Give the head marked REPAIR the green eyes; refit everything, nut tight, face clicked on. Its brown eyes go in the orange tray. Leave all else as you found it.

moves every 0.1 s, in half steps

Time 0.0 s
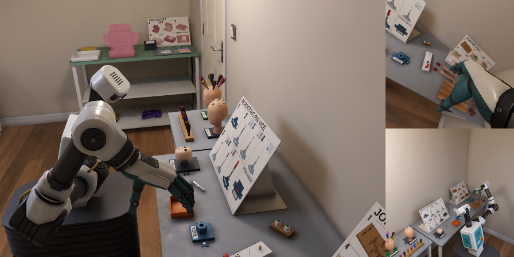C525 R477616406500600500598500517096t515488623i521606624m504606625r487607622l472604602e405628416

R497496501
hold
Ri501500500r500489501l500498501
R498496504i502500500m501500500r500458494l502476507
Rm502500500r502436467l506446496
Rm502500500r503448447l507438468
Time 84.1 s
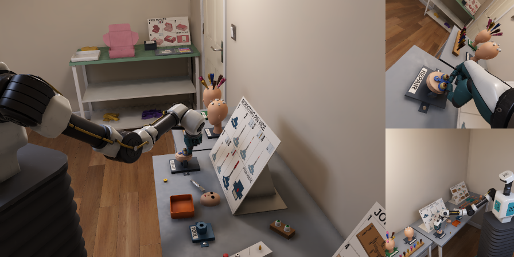C525 R488678576499600506493494600000t518538605i520552607m506543571r490540563l479539557e439623490

Rm500500497r500500497l500500498
Rm500500497r500500497l500500498
R498496499m500500497r500500497l500500498
hold
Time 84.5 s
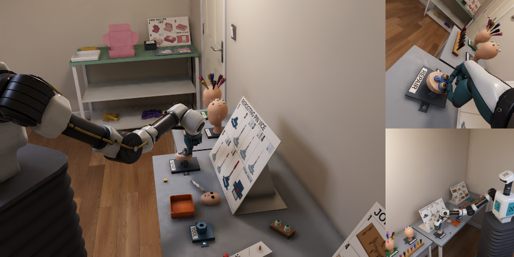C525 R488678576499600506493494600000t518537605i519552607m506544568r490540560l479540555e439623490

Rm500500497r500501497l500501498
hold
R496490498m500500497l500501498
R496484498
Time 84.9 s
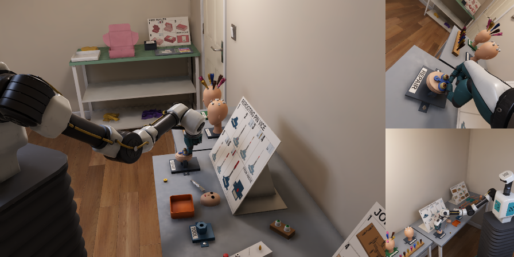C525 R488678576499600506493494600000t518537605i519552607m506544565r490541557l479541552e439623490

R496478498m500501498r499501499l500501499
R498478499
R498476499498502499500
R497472501m500501500r500502499l500500499
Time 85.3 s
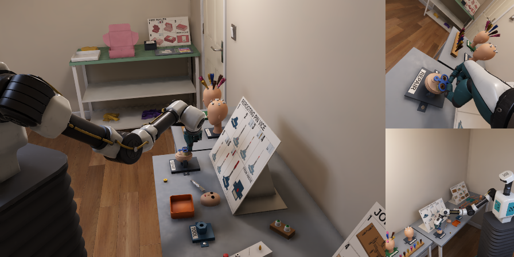C525 R488674576500600505494495600000t518537605i519552607m506545563r490542556l478542552e439624490

R496474500500500500500
R496478498
R497484496
R498490499
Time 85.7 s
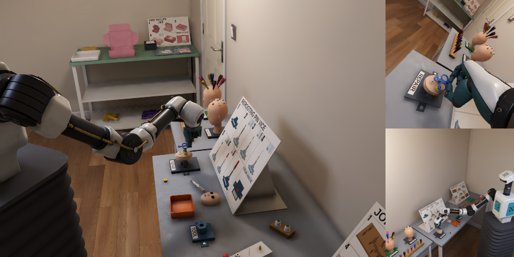C525 R488670576500600505494495600000t518537605i519552607m506545563r490543556l478541551e439624490

hold
hold
R495496496
R493496479
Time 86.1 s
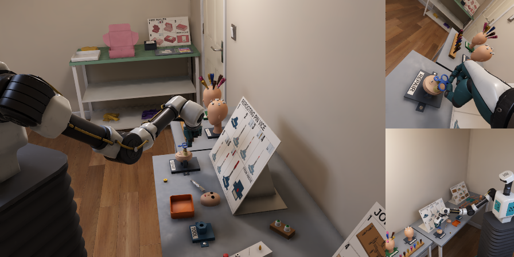C525 R488670576500600505494495600000t518537605i519552607m506545563r490544556l478541551e439624490

R491498460502500501500
R488500438
R484500423
R482500413502498501500
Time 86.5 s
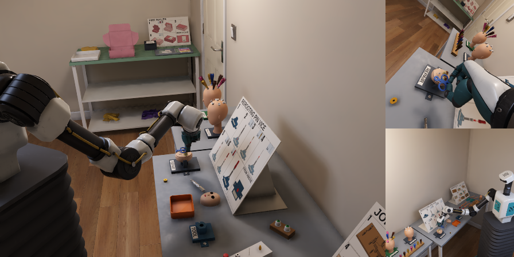C525 R486670564499600506494494600000t518537605i519552607m506545563r490544556l478541551e439632477

R481500415503498504500
R483504416503498504500
R484510419503500504500
R485530430
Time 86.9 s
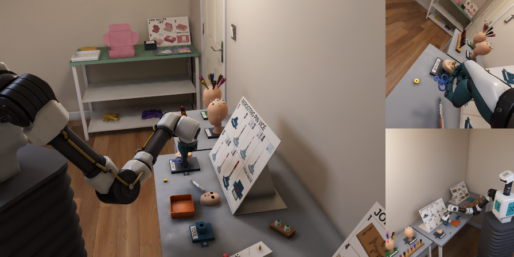C525 R483672547498600509493491599000t518537605i519552607m506545563r490544556l478541551e441639456

R488552447
R492570471
R495574491500498500500
R497566501
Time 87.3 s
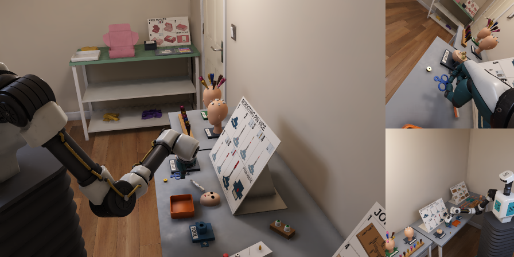C525 R481685539497600509493491599000t518537605i519552607m506545563r490544556l478541551e438641449

R499552502500500500500
R498534499
R498522499
hold
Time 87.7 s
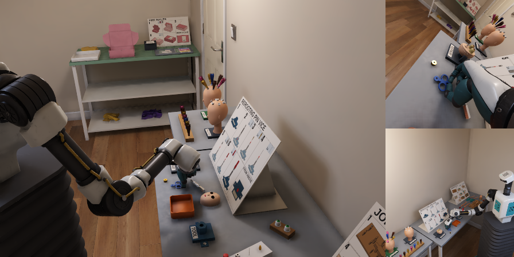C525 R481694540497600509493491599000t518537605i519552607m506545563r490544556l478541551e436642450

R497500501
hold
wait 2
Rt500502499i500497498
R498494499t501500500i500499500
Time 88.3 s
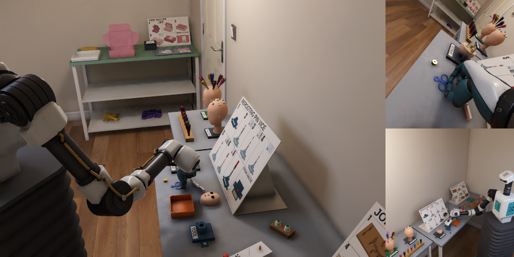C525 R481694540497600509493491599000t518537606i519552607m506545563r490544556l478541551e436642451

Rt500498500i500502500
R498492499t500496500i500505500
R498476499t500493502i499509500m500500502r500499502l500499501
R498454499t500495500m500499506r500496504l501498505
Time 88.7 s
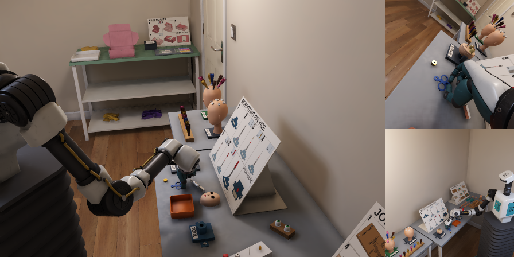C525 R481693540497600509493491599003t518533606i519557607m506545563r490543556l478541551e437642450

R498428499t500499500r500498504l501499504
R497412501m500500506r500499507l501498504
R497404501m500500505r500500505l501499505
R497408501m500499505r500499504
